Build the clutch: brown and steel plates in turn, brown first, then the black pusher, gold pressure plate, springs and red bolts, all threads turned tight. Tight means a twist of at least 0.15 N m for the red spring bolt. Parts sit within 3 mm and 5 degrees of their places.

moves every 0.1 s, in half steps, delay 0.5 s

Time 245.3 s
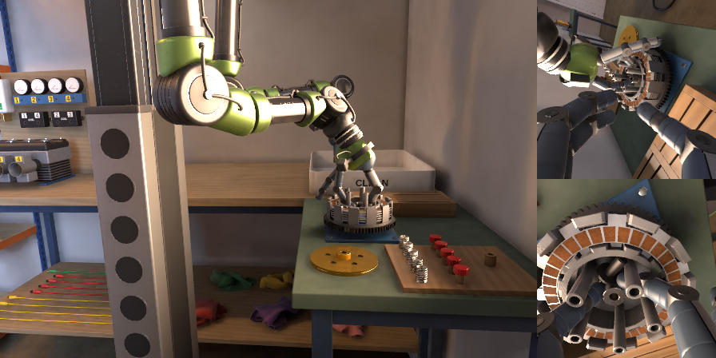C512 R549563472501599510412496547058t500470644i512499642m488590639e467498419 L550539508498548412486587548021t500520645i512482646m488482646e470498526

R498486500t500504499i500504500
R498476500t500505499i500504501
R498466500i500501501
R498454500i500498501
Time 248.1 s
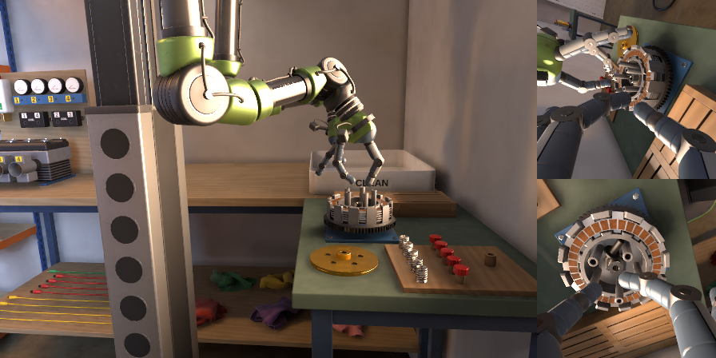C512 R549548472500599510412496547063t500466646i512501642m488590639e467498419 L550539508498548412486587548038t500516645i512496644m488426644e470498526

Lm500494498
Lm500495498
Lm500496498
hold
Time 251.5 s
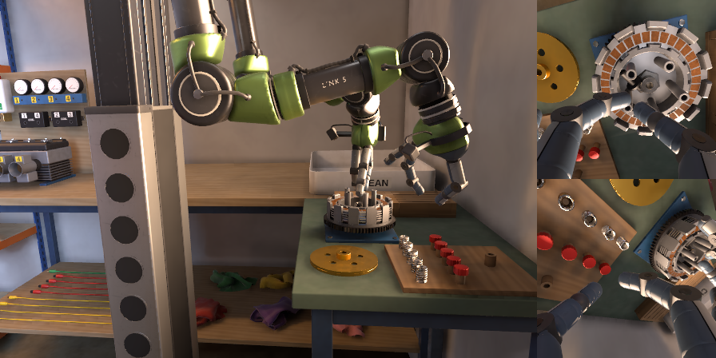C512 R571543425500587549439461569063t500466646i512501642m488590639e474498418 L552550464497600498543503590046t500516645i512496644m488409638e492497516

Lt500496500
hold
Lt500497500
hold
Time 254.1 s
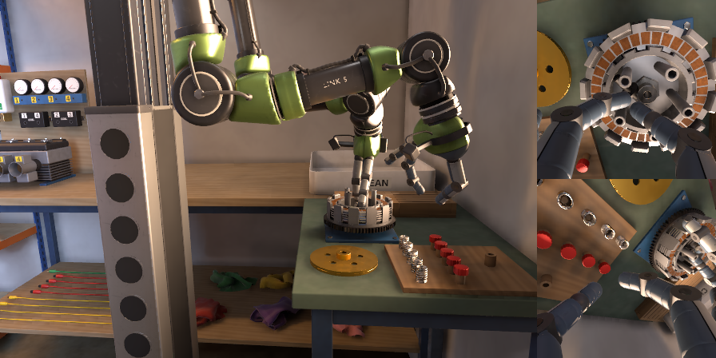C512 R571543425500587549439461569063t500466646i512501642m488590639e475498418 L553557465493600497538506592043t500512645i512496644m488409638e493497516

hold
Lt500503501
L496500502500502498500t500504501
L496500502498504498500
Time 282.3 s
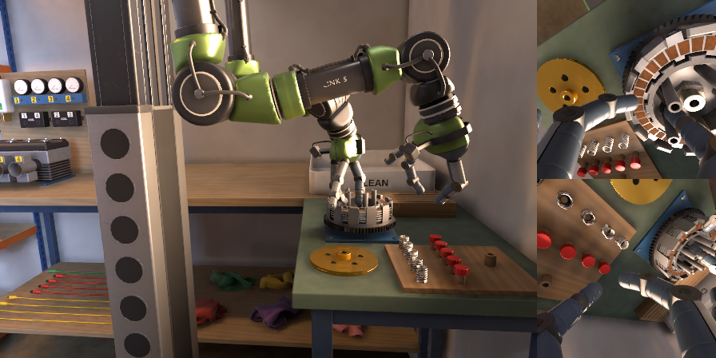C512 R571543425500587549439461569063t500466646i512501642m488590639e475498418 L543557457503599483563511577076t500548646i512502639m488409638e484498525

L501494504502500498500
hold
L498498500
hold
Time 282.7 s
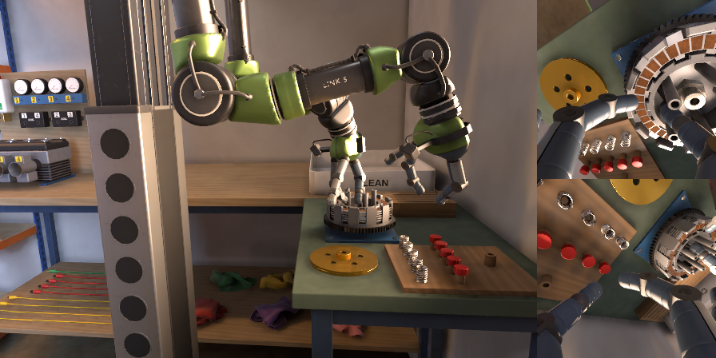C512 R571543425500587549439461569063t500466646i512501642m488590639e475498418 L543556457502598482564513576071t500544646i512502639m488409638e483498526

R498498498 L498496500
R502496484 L498484500
R506494465 L498468502
R511492444 L498454502494494501500
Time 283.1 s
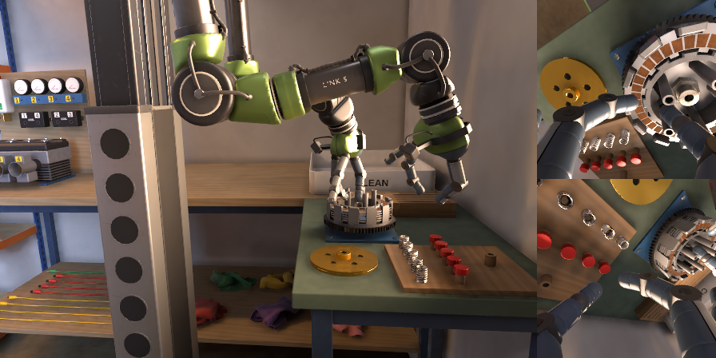C512 R571543425500587549439461569063t500466646i512501642m488590639e475498418 L543555457502598483564512576071t500544646i512502639m488409638e483498526

R513490432 L499450504488484500500
R514490434 L501458508476468499500
R511492442 L502468512467456498500
R506494465 L502480514462446499500
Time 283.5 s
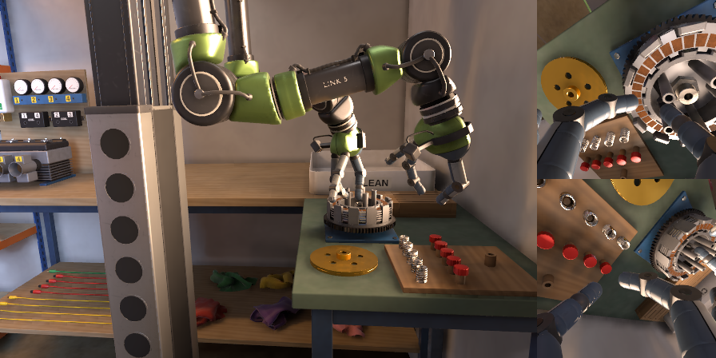C512 R571543424500587549439461569063t500466646i512501642m488590639e475498418 L543554457502598483564512576071t500544646i512502639m488409638e483498526

L502484514460440501500
L502488514460438503500
L502490512462436505500
L501494510467434506500
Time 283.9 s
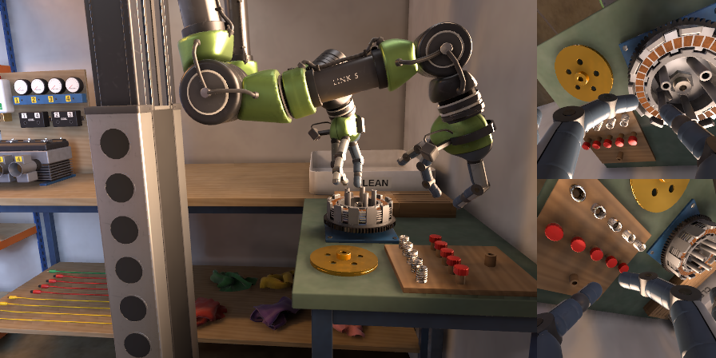C512 R574541412500587550439461569063t500466646i512501642m488590639e479498417 L543546458505596474554519582071t500544646i512502639m488409638e482498528

L501496510469434508500
L501496510471432510500
L501498510473432512500
R498498500 L501498508476432513500
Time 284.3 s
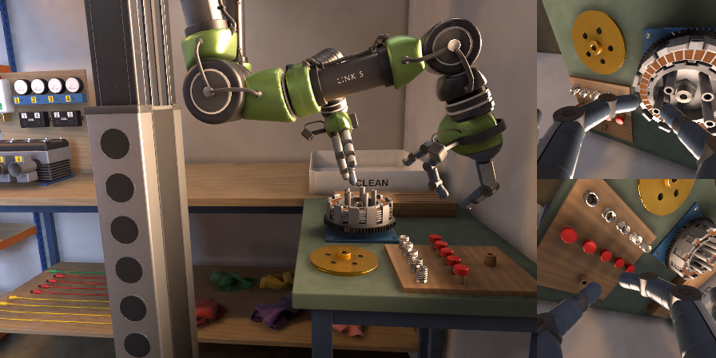C512 R574541409500587550439461569063t500466646i512501642m488590639e481497416 L544543459517588456523540589071t500544646i512502639m488409638e477498534

L501500508478432515500
L501500508482430516500
L503502508484430518500
L503502508487430522500
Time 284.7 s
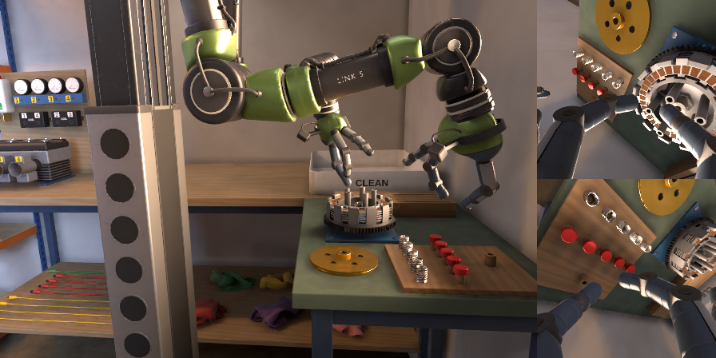C512 R574541409500587549439461569063t500466646i512501642m488590639e481497416 L545542461531581450490555583071t500544646i512502639m488409638e473498538

L503502506487432524500
L503502506491432525500
L505504505493432525500
L505504505498432529500
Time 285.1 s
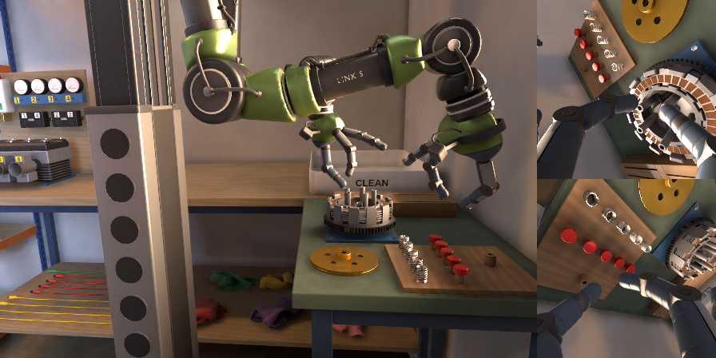C512 R574541409500587549439461569063t500466646i512501642m488590639e481497416 L546542462546578457449563559071t500544646i512502639m488409638e471497540

L505506507500432530500
L507506507502432532500
L507508507504434534500
L507510505507436535500
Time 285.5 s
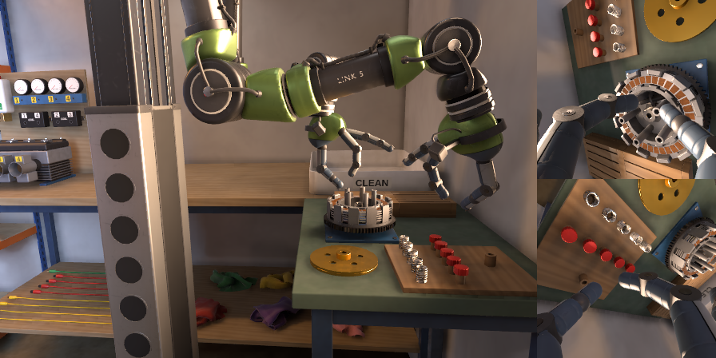C512 R574541409500587549439461569063t500466646i512501642m488590639e481497416 L547542464549582472422556527071t500544646i512502639m488409638e473498537

L507512505511438537500
L507516505513438539500
L509518507515440538500
L509520507515446536500
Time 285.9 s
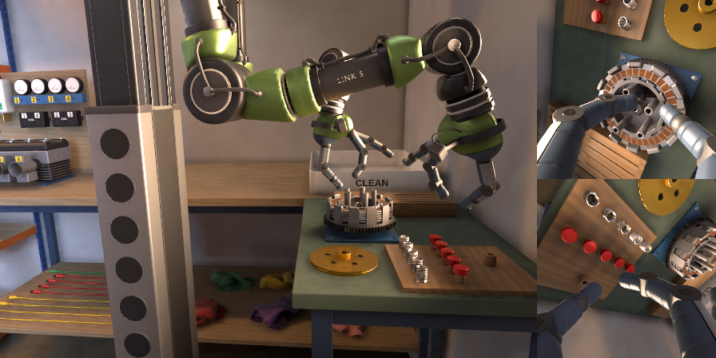C512 R574541409500587549439461569063t500466646i512501642m488590639e481497416 L548544465541591491409541492071t500544646i512502639m488409638e478498532

L507518507514456532500
L503510506509472521500
hold
L498500502
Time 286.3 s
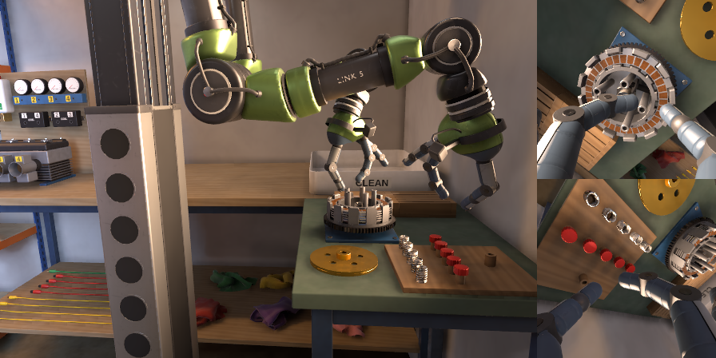C512 R574541409500587549439461569063t500466646i512501642m488590639e481497416 L549547466519598509412521459071t500544646i512502639m488409638e486498524

hold
hold
Lt500487499i500492504
Lt500491500i500491504
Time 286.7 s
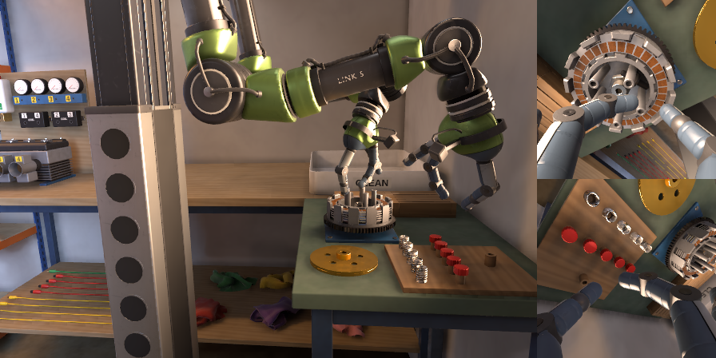C512 R575541409500587549439461569063t500466646i512501642m488590639e481497416 L550550467499598519421511440071t500544646i512502639m488409638e495497519

Lt500493501i500491504
Lt500494502i500491504
Lt500494501
Lt500492500i500495502
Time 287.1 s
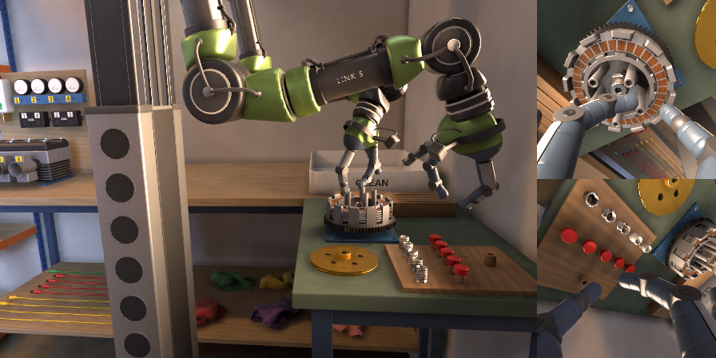C512 R574541409500587549439461569063t500466646i512501642m488590639e481497416 L550550467498598519422510439071t500543646i512502639m488409638e495497519

Lt500491500i500497502
Lt500491500
Lt500492500
Lt500491499
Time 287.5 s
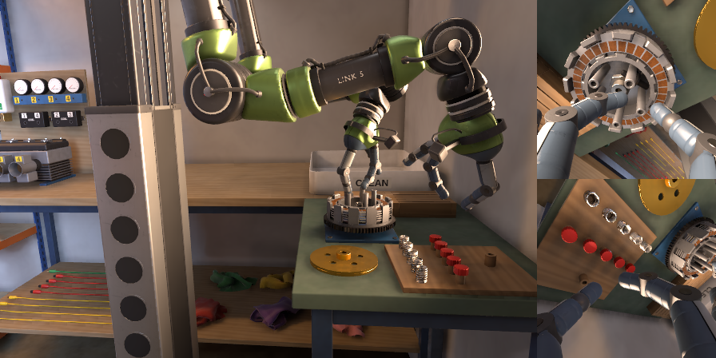C512 R574541409500587550439461569063t500466646i512501642m488590639e481497416 L550550467498598519422510439065t500532647i512491644m488409638e495497519

Lt500491498
Lt500491498
Lt500491498
hold
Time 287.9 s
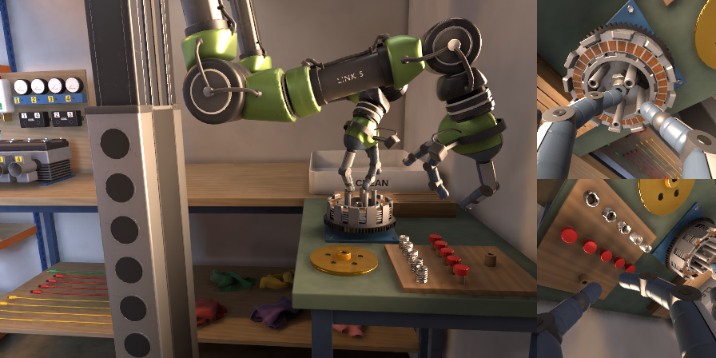C512 R574541409500587549439461569063t500466646i512501642m488590639e481497416 L550550467498598519422510439057t500522647i512487647m488409638e495497519

Lt500496499
hold
hold
hold
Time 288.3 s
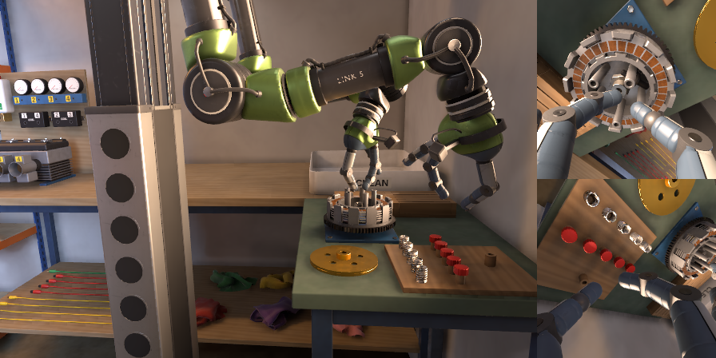C512 R574541409500587549439461569063t500466646i512501642m488590639e481497416 L550550467498598519422510439047t500512645i512487647m488409638e495497519

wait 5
L498500500506500499500
L498502498510498499500
L498506496516496496500
L498506496518496496500
L498508496520496495500
L498506496520496495500
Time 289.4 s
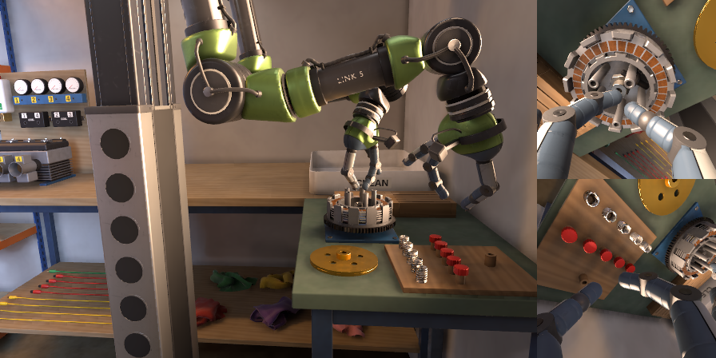C512 R574541409500587549439461569063t500466646i512501642m488590639e481497416 L550550467498598519422510439041t500507644i512487647m488409638e495497519

L497508494520496495500
L498508496520498495500
L498508498518498498500
L498508498516500498500
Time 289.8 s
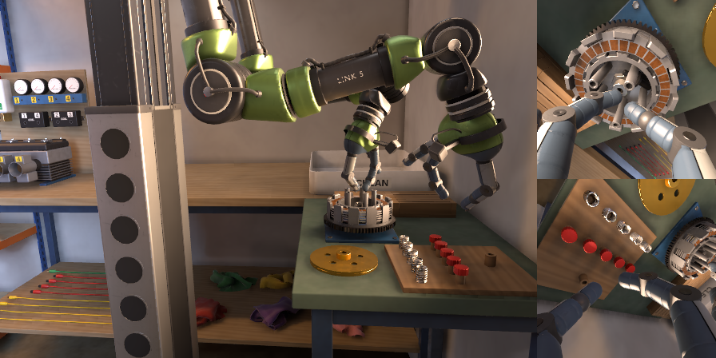C512 R574541409500587549439461569063t500466646i512501642m488590639e481497416 L550551467500596528423518439041t500507644i512487647m488409638e496497517

L498510498516500498500
L496512501514500498500
L498510500512500500500
L498510500512500500500
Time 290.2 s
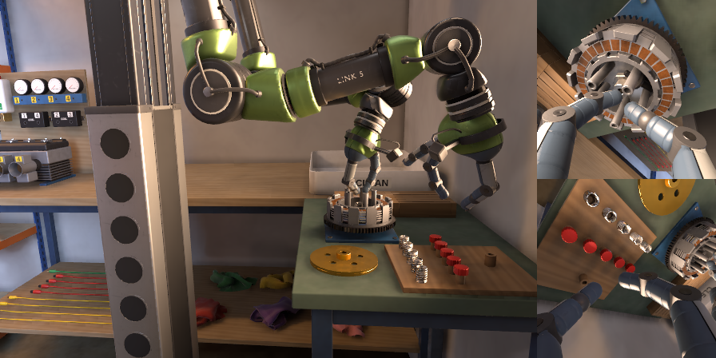C512 R574541409500587549439461569063t500466646i512501642m488590639e481497416 L550552466501592540425527440041t500507644i512487647m488409638e498496514

L498512500
L498514500506502501500
L498512500
L498510500502502504500
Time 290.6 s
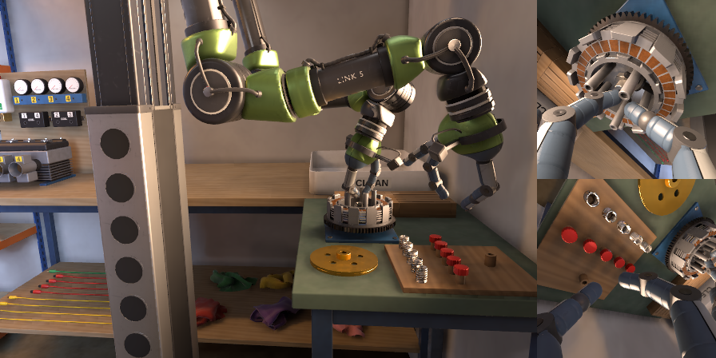C512 R574541409500587549439461569063t500466646i512501642m488590639e481497416 L550554466502588547425533442041t500507644i512487647m488409638e500495510

L498506502
hold
hold
hold
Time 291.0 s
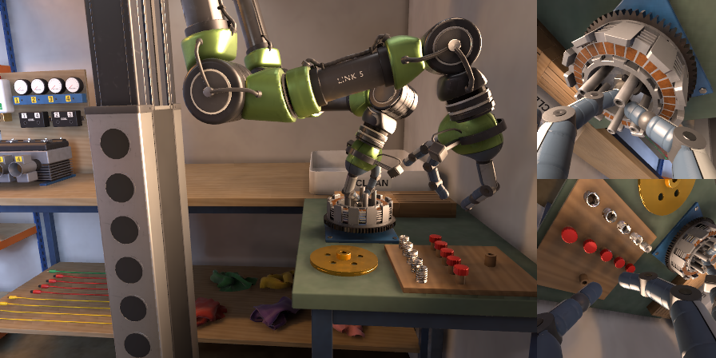C512 R574541409500587550439461569063t500466646i512501642m488590639e481497416 L550556466502585553425536445041t500507644i512487647m488409638e502494508

hold
L498500502498500500500
L498500502496502502500
hold
L498500502497502504500
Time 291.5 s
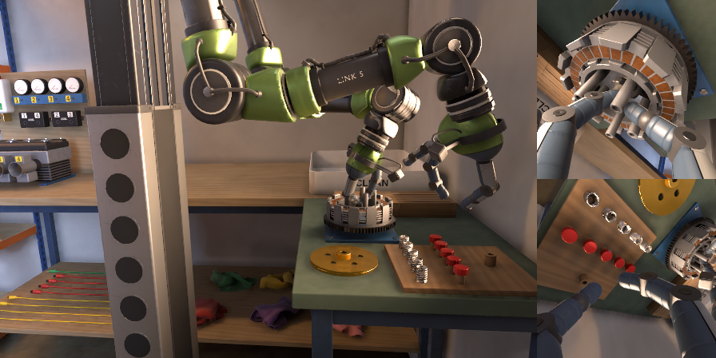C512 R574541409500587550439461569063t500466646i512501642m488590639e481497416 L550557466501584554424535445041t500507644i512487647m488409638e503493507

L498502502497502504500
L498502502497502504500
L498502502496502502500
L498500502496502502500
L498500502497502504500
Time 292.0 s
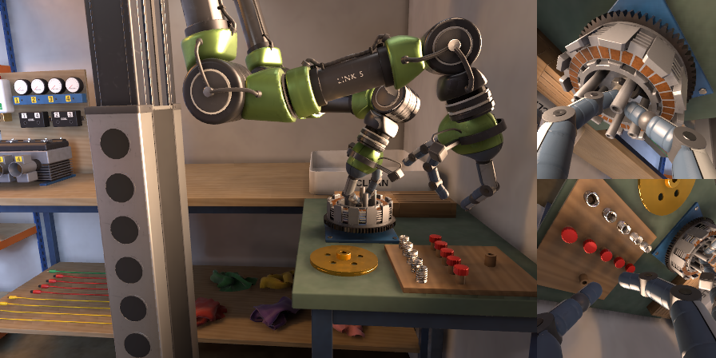C512 R574541409500587550439461569063t500466646i512501642m488590639e481497416 L550558466500585552423533446041t500507644i512487647m488409638e503494507

L498500502497502504500
L500502502497502504500
L500502502497502504500
L500502502499502504500
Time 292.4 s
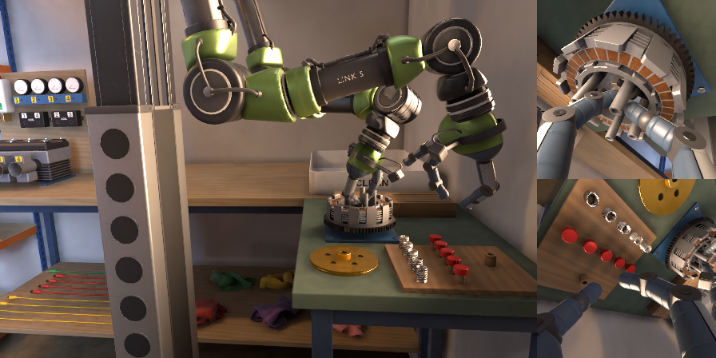C512 R574541409500587550439461569063t500466646i512501642m488590639e481497416 L550558466498586550422530446041t500507644i512487647m488409638e503493507

L498502502499502504500
L498504502499502504500
L498504502499500504500
L498502500499500504500
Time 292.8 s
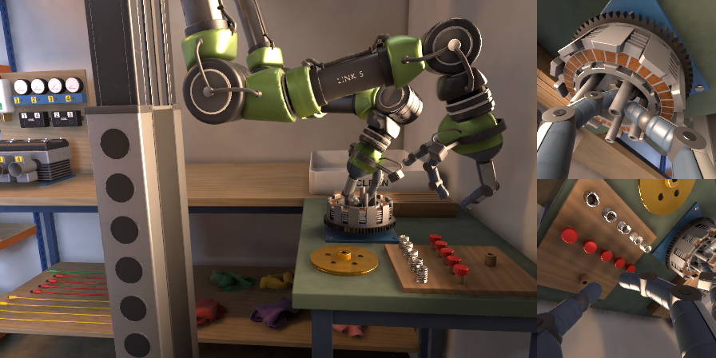C512 R574541409500587550439461569063t500466646i512501642m488590639e481497416 L550559466497587549420527446041t500507644i512487647m488409638e503493508

L498502500
L498502500498500502500t500500501
Li500501499
L498500502
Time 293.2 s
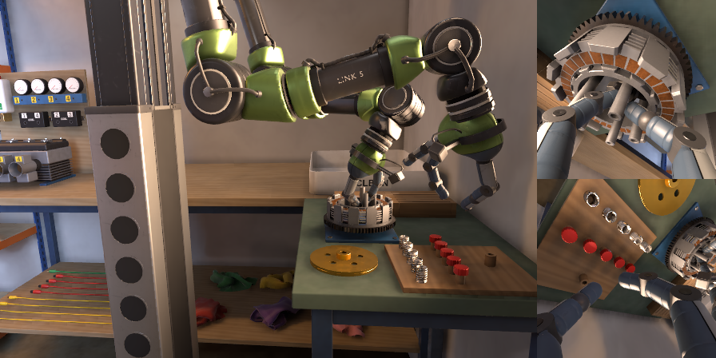C512 R574541409500587550439461569063t500466646i512501642m488590639e481497416 L550559466495588548419524447041t500506644i512487647m488409638e504493507

Li500503498
Lt500502501
Lt500503501i500504498
hold
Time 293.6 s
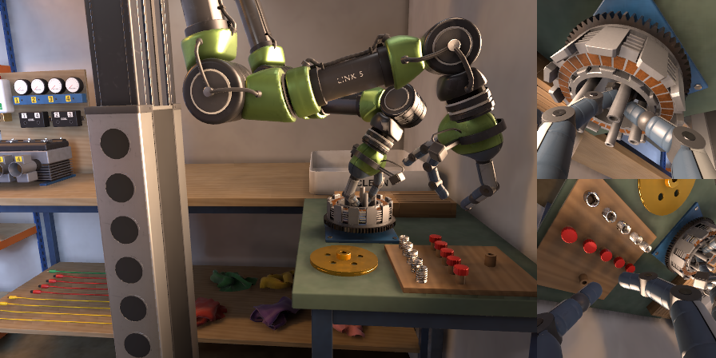C512 R574541409500587549439461569063t500466646i512501642m488590639e481497416 L550560466493588547418522447041t500505644i512486647m488409638e505493507

L498500500500498500500
L498500500500498502500t500499499i500500501
Lt500498498
L500500500500498502500t500497498i500501501
L500500500500498502500
L500498502500496502500t500500501i500501500
L498498502t500501501i500501499
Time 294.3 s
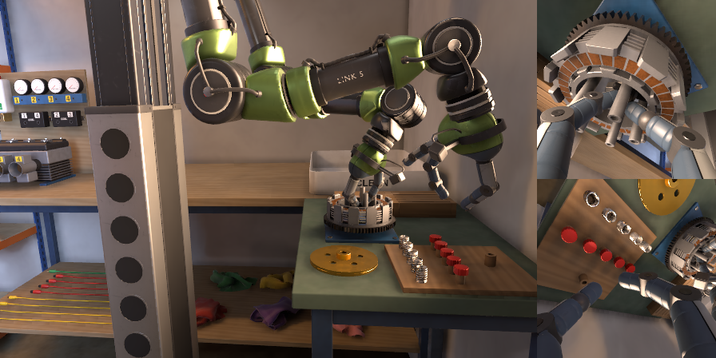C512 R574541409500587549439461569063t500466646i512501642m488590639e481497416 L550560466493588547419522446042t500507645i512487646m488409638e505493507

L498498502500498502500i500502498
Li500500499
hold
hold
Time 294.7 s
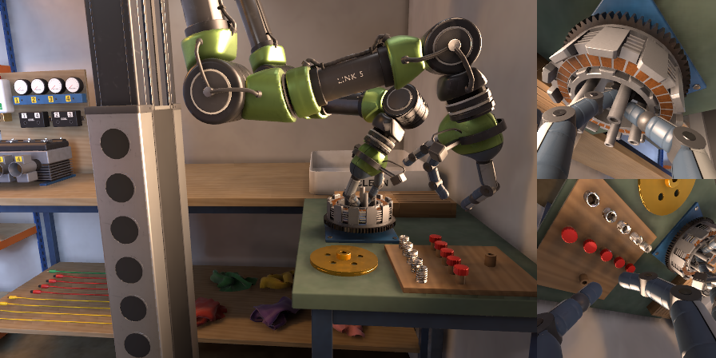C512 R574541409500587550439461569063t500466646i512501642m488590639e481497416 L550560466491588547419521445040t500505643i512487647m488409638e506492506

Li500500501
L498500502
L498502502500500502500
hold
